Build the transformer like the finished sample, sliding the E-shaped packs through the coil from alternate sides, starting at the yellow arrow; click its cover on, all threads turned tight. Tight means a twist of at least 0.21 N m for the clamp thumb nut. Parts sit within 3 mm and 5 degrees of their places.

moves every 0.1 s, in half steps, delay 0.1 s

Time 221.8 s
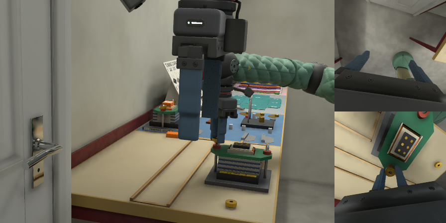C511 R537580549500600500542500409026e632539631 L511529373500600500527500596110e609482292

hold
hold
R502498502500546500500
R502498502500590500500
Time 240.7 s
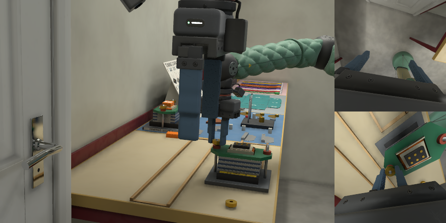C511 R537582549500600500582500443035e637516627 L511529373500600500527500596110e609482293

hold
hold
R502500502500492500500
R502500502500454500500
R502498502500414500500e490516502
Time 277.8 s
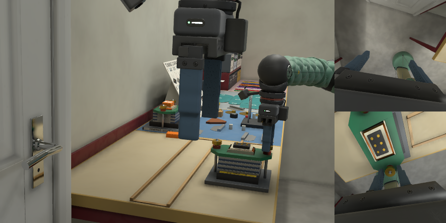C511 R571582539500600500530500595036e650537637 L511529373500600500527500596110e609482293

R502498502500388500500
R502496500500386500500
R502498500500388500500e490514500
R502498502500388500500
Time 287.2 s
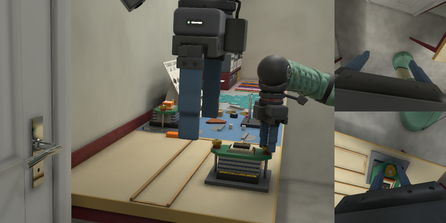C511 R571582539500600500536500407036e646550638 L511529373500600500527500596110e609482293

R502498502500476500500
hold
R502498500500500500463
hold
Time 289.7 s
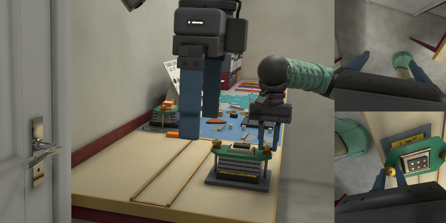C511 R571582539500600499409500541026e649543638 L511529373500600500527500596110e609482293

R500496502500608500500
R500496502500606500500e497486496
R500496502500608500500
R500496502500608500500
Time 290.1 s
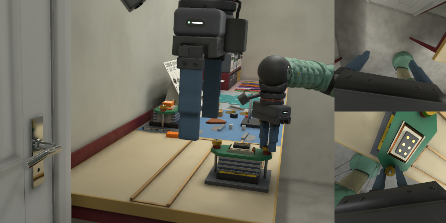C511 R571582539500600500465500594026e650540638 L511529373500600500527500596110e609482293

R500496502500608500500e497486496
R500496502500606500500
R500496502500608500500
R500496502500606500500e497486496
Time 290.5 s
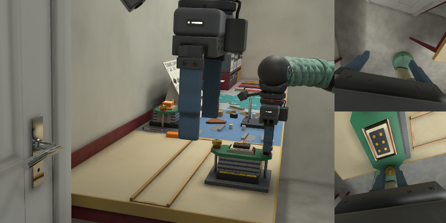C511 R571582539500600499533501595026e650537637 L511529373500600500527500596110e609482293

R500496502502608500500
R500496502502602500500
R502496500500566500500
hold
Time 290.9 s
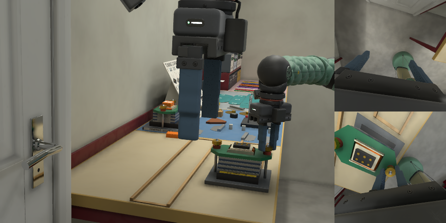C511 R571582540500600501593500538027e651535637 L511529373500600500527500596110e609482293

R502496500500506500500
hold
hold
R502496500500520502500
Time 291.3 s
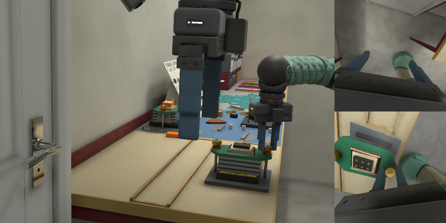C511 R571582540500600500596500527026e651535637 L511529373500600500527500596110e609482293

R502496500500536502500e498492498
R502496500498528500500
hold
R502496500500504500500
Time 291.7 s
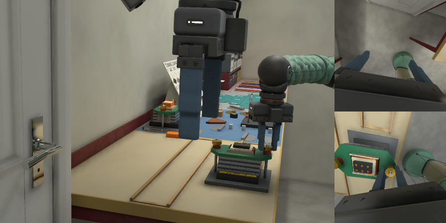C511 R571582540500600500599500511026e651534637 L511529373500600500527500596110e609482293

hold
hold
R502496500500520500500
R502496500500538500500
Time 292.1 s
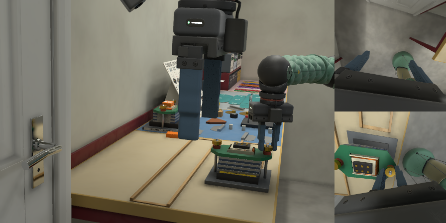C511 R571582540500600500599500510026e651534637 L511529373500600500527500596110e609482293

R500496500500530500500
hold
hold
R500496500500504502511
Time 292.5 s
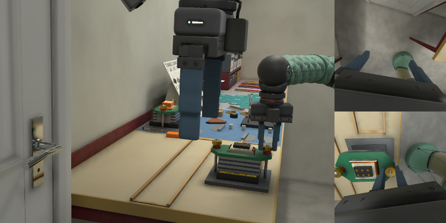C511 R571582540500600500600500494026e651533637 L511529373500600500527500596110e609482293

hold
hold
R502498500
hold
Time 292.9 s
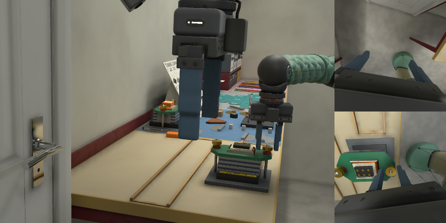C511 R571582539500600501600500492037e651533637 L511529373500600500527500596110e609482293

hold
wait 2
R502500502500492500500
R502500502500456500500
R502498502500418500500e494510501
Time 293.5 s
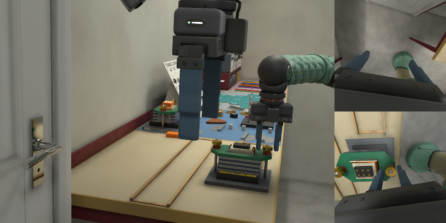C511 R571582539500600501600500494037e651533637 L511529373500600500527500596110e609482293

R502498500500398500500
R502498500500394500500e492510499
R502498500500394500500
R502496502500396500500
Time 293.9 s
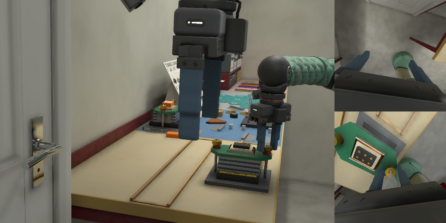C511 R571582539500600500581500559037e651535637 L511529373500600500527500596110e609482293

R504498501500394500500e494512501
R504500499500400500500
R502496500500436500500
R502498500500476500500
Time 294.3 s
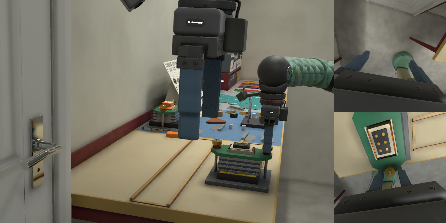C511 R571582540500600500518500598037e650538637 L511529373500600500527500596110e609482293

hold
R502498502500500500463
hold
hold
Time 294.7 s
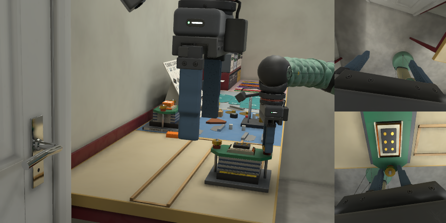C511 R571582539500600500507500600037e650538637 L511529373500600500527500596110e609482293

R502498502
R502498502500508500500
R502498502500544500500
R502498502500584500500e498492498
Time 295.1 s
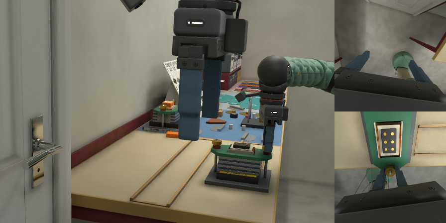C511 R571582539500600500509500600026e650538637 L511529373500600500527500596110e609482293

R502498502500604500500
R502498502500602500500
R502498502500568500500e498492498
hold
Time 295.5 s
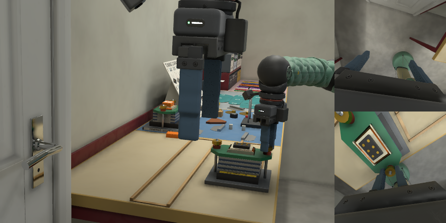C511 R571582539500600500568500573027e650537637 L511529373500600500527500596110e609482293

hold
hold
R502498500500502500512
hold
hold
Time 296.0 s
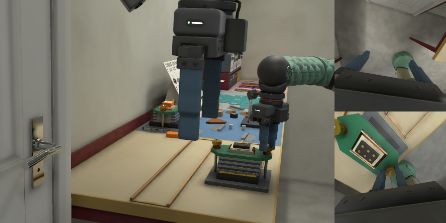C511 R571582540500600500576500565026e651536637 L511529373500600500527500596110e609482293

hold
hold
hold
R502482502
R502468502500498502500
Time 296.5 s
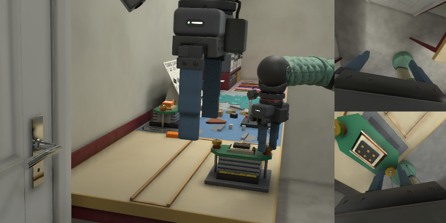C511 R571582539500600500576500565038e651536637 L511529373500600500527500596110e609482293

R498452502500488502500
R494444503500474500500
R485448505500450500500
R475460508500428500500e476492490
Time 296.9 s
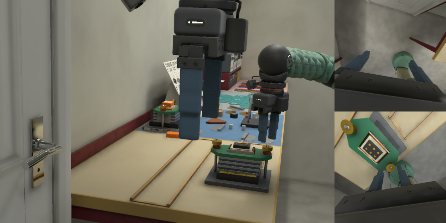C511 R570573540499600500570501572038e650533636 L511529373500600500527500596110e609482293

R471474509500416500500e474500492
R471482511500410500500e472506493
R473488511500410500500e473512495
R471492509500408500500e473512495
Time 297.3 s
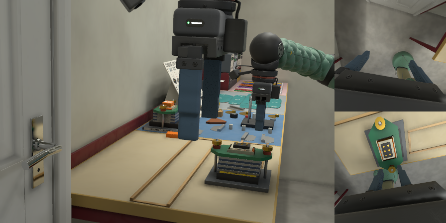C511 R564567541500600500519500598038e646533635 L511529373500600500527500596110e609482293

R471494509500410502500
R471496509500410502500
R471498511500410500500
R471500511500410500500e475514494
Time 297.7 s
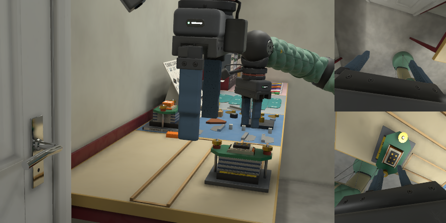C511 R557566543500600500454500589038e642535634 L511529373500600500527500596110e609482293

R471500511500410500500e477510494
R473500509500410500500
R473502509500412500500
R471504509500412502500
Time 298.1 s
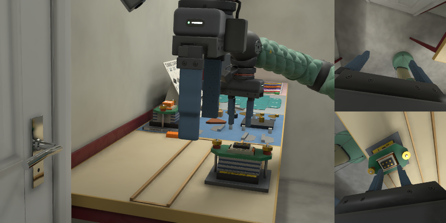C511 R551567545501600500408501540038e637538633 L511529373500600500527500596110e609482293

R471506511500410502500e477518494
R473506511500410500500e476512492
R473506511500412500500e476514492
R471510509500414500500e474520492
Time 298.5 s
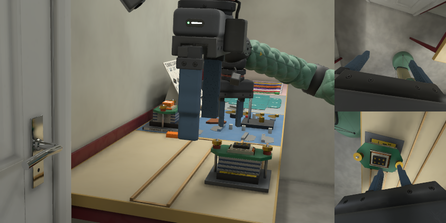C511 R544568547501600500403501475038e633541632 L511529373500600500527500596110e609482293

R473514509500418500500e477522494
R477520508500426500500e481520495
R487526506500450500500
R495524505500474500500
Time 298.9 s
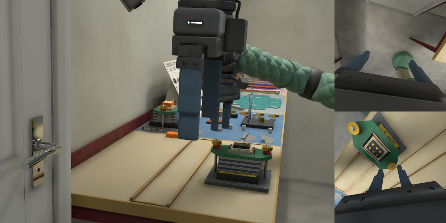C511 R538572548501600500434501425038e629545631 L511529373500600500527500596110e609482293

R500514502
R502504502500498502500
hold
hold
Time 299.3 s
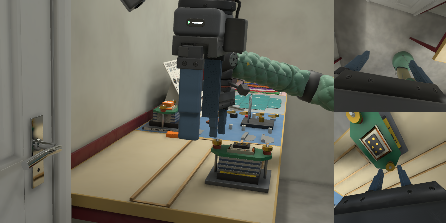C511 R537576549500600500443501418038e629547631 L511529373500600500527500596110e609482292

hold
R502504500
R504514499498500500500
R504520501
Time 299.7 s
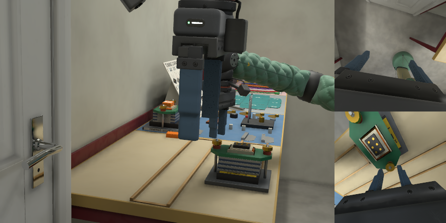C511 R537576549500600500443501418038e629547631 L511529373500600500527500596110e609482292

R502520502
R502518502
R502516502
R502508502
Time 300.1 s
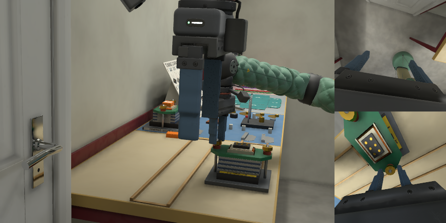C511 R537581549500600500443500418038e630549631 L511529373500600500527500596110e609482292

hold
hold
R504498499500500502462
hold
hold
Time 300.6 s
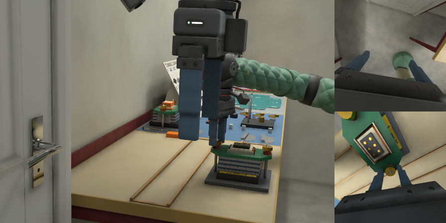C511 R537582549500600500443500418038e630550631 L511529373500600500527500596110e609482292

hold
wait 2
R502496502500542500500
R502496502500586500500e493496497
R502496502500602500500
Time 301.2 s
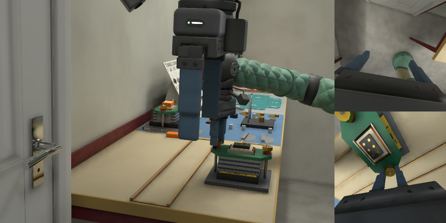C511 R537582549499600500434500425026e630550631 L511529373500600500527500596110e609482292

R502496502500602500500e495490497
R502496502500604500500
R502496502500602500500
R502496502500602500500e495488497
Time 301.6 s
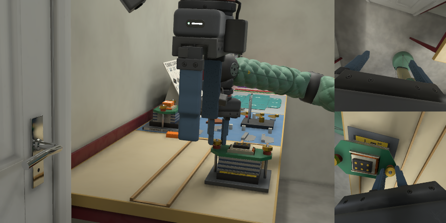C511 R537582549500600500400500491026e630548631 L511529373500600500527500596110e609482292

R502496502500606500500
R502496502500606500500
R502496502500604500500
R502496502500604500500e495488497
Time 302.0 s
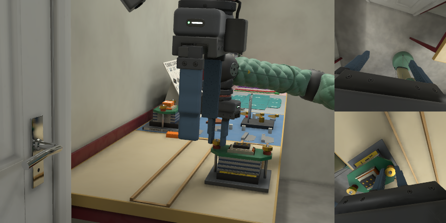C511 R537582549500600501421499562026e631546631 L511529373500600500527500596110e609482293

R502496502500604500500
R502496502500606500500
R502496502500604500500
R502496502500604500500e495490497
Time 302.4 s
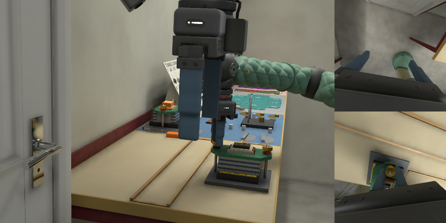C511 R537582549500600501486499599026e631544631 L511529373500600500527500596110e609482292

R502496502500602500500
R502496502500602500500
R502496502500604500500e495492497
R504496501500608500500
